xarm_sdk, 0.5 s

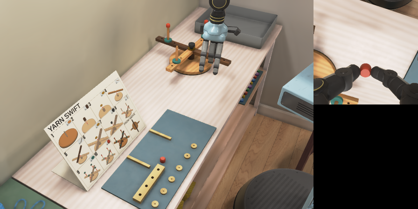R 569 94 204, 0 1 -100, -50 86 1, 17, tips 0 -22 175, 30 97 176, 0 19 177, -30 95 176. Base. Camera -171 1125 1006, 55 -52 -65, -69 -73 -1
arm.set_servo_cartesian([568.6, 93.6, 204.2, 179.7, 0.1, -149.9])
arm.set_gripper_position(96)
arm.move_thumb(0.0, -21.9, 175.3)
arm.move_index(30.3, 97.4, 175.5)
arm.move_middle(0.0, 18.5, 177.0)
arm.move_ring(-30.3, 95.2, 176.0)
base.move(0.0, 0.0, 0.0)

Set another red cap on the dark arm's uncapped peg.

arm.set_servo_cartesian([626.2, -11.1, 251.8, 179.9, 0.0, -150.0])
arm.set_gripper_position(15)
arm.move_thumb(0.0, -14.5, 172.9)
arm.move_index(30.3, 97.0, 175.7)
arm.move_middle(0.0, 8.3, 173.2)
arm.move_ring(-30.3, 95.5, 175.9)
